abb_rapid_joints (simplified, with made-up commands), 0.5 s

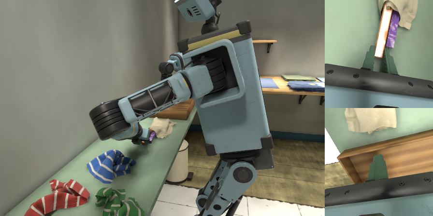R joints 114 76 -116 128 81 -75 -38, 343 -354 119, 1 0 -100, 100 0 1, 0. L joints 85 38 -109 111 78 -26 -21, 360 22 20, 0 -68 -73, -100 1 0, 18. Torso joints 485. Base. Camera -40 988 548, 28 -90 -32, -96 -28 -3
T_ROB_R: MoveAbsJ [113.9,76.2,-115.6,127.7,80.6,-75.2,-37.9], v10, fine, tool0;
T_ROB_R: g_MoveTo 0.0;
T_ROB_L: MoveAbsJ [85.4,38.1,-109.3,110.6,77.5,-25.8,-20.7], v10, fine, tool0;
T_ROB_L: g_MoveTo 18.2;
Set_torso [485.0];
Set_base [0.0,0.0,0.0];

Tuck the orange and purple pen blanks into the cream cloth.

T_ROB_L: MoveAbsJ [84.8,36.1,-108.5,109.8,75.5,-26.3,-18.1], v30, fine, tool0;
T_ROB_L: g_MoveTo 0.1;
Set_base [-0.1,-0.1,0.0];
